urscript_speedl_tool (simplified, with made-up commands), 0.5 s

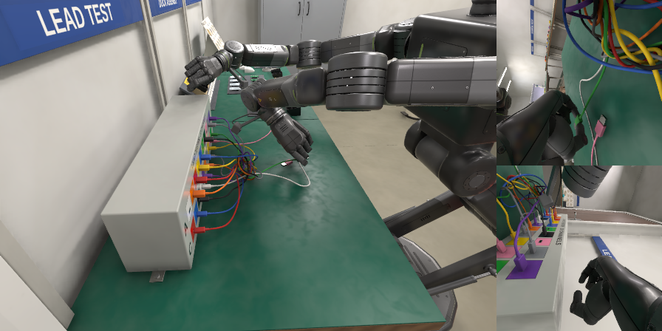R -190 247 765, -82 47 -34, 16 -37 -91, 6, tips 17 32 106, 18 62 108, 6 43 74, -10 40 66, -21 39 59. L 147 408 622, 54 82 18, -31 0 95, 4, tips 18 -35 106, 18 -62 107, 6 -45 64, -10 -43 56, -22 -42 52. Base. Camera 431, -1 56 83, 100 2 0

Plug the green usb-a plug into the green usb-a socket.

right: speedl(in_tool([0.000, 0.000, 0.000, 0.00, 0.00, 0.00]), a=5)
right: rq_move(239)
right: set_thumb([0.000, 0.000, 0.000])
right: set_index([0.000, 0.000, 0.000])
right: set_middle([0.000, 0.000, 0.000])
right: set_ring([0.000, 0.000, 0.000])
right: set_little([0.000, 0.000, 0.000])
left: speedl(in_tool([0.010, 0.036, -0.005, -0.13, 0.00, -0.19]), a=5)
left: rq_move(255)
left: set_thumb([0.000, 0.000, 0.000])
left: set_index([0.000, 0.000, 0.000])
left: set_middle([0.000, 0.000, 0.000])
left: set_ring([0.000, 0.000, 0.000])
left: set_little([0.000, 0.000, 0.000])
set_base([0.000, 0.000, 0.000])
